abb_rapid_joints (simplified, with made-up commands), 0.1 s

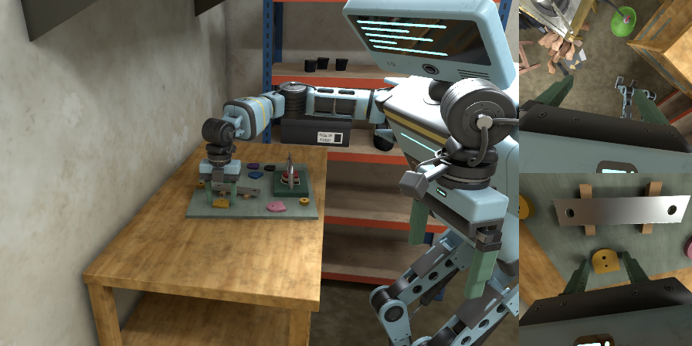R joints 126 32 -101 70 -84 82 -34, 635 -246 26, 0 0 -100, -94 33 0, 59. L joints 15 116 34 106 118 -96 29, 429 418 244, 0 0 -100, 0 -100 0, 110. Torso joints 328. Base. Camera 786 801 575, -23 -89 -40, -97 25 0
T_ROB_R: MoveAbsJ [125.8,32.4,-101.3,70.2,-83.9,82.0,-33.6], v10, fine, tool0;
T_ROB_R: g_MoveTo 59.0;
T_ROB_L: MoveAbsJ [14.7,116.3,33.8,106.2,118.0,-95.6,29.3], v10, fine, tool0;
T_ROB_L: g_MoveTo 110.0;
Set_torso [328.5];
Set_base [0.0,0.0,0.0];

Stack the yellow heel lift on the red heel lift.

T_ROB_R: g_MoveTo 36.0;
Set_base [-0.1,-0.1,0.0];
